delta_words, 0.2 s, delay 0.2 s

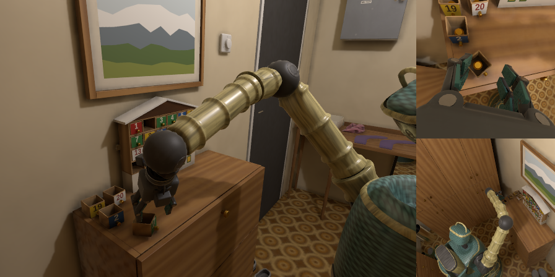R -133 385 571, -23 86 45, 89 0 46, 64. Camera 468, 1 32 95, 100 -3 0

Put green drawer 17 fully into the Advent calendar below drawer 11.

R right 16 down 1 away 5 ccw 18
